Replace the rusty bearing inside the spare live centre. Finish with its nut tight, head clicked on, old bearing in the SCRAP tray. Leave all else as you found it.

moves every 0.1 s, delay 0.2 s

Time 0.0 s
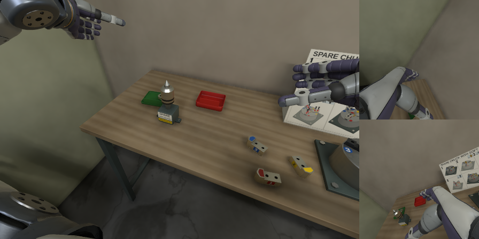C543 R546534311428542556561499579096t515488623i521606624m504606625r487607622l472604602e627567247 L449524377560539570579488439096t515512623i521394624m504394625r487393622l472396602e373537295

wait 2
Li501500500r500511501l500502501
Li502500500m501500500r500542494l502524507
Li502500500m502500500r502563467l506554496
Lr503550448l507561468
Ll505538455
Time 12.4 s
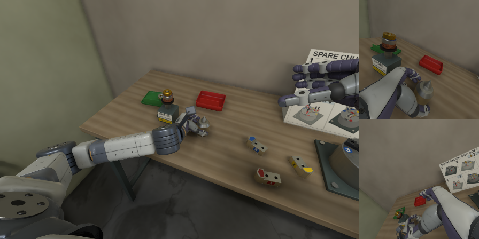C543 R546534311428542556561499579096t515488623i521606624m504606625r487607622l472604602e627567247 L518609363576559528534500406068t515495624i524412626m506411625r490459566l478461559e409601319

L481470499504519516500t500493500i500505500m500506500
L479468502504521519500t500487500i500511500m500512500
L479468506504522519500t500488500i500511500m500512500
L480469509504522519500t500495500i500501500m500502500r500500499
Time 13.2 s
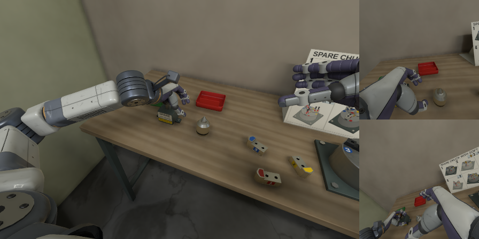C543 R546534311428542556561499579096t515488623i521606624m504606625r487607622l472604602e627567247 L501586365551586503481515403042t515480624i523422625m506423625r490459565l478461559e393572322

L483480525505522519500
L485484528505522519500
L486489529505521518500
L489496525504518516500
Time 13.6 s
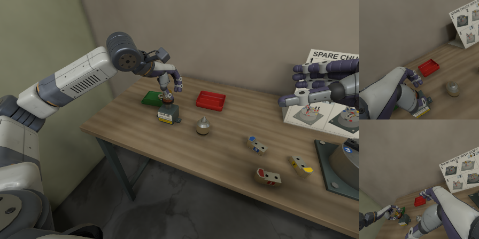C543 R546534311428542556561499579096t515488623i521606624m504606625r487607622l472604602e627567247 L492577374526596497449511415035t515477624i524427625m506427625r490460566l479461559e396566326

L492502519503514512500
L496503511503508507500
L498502506502504504500
hold
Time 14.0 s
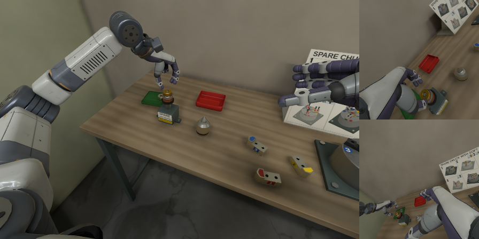C543 R546534311428542556561499579096t515488623i521606624m504606625r487607622l472604602e627567247 L486575384504600498427502431040t514481624i524425625m506425625r490460566l479461559e403563331

hold
hold
hold
hold
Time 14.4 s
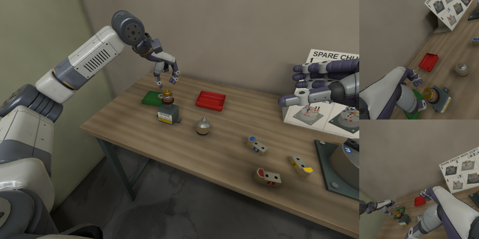C543 R546534311428542556561499579096t515488623i521606624m504606625r487607622l472604602e627567247 L486575386500600500425500434040t514481624i524425625m506425625r490460566l479461559e404563332

L500506500
L500511499e495500497
L500515499
L500515500
L501515500
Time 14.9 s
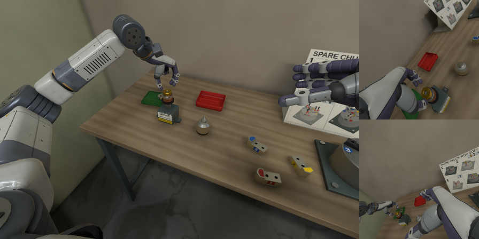C543 R546534311428542556561499579096t515488623i521606624m504606625r487607622l472604602e627567247 L486578385500600500425500434040t514481624i524425625m506425625r490460566l479461559e403563332

L501513499
hold
hold
L500500500
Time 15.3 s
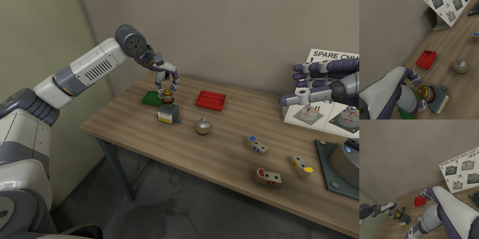C543 R546534311428542556561499579096t515488623i521606624m504606625r487607622l472604602e627567247 L486584385500600500425500434040t514481624i524425625m506425625r490460566l479461559e402565330

Lt501495500i500504500m500505500
hold
Li500504500m500505500
Lt500501500i500504500m500505500
Li500504500m500505500
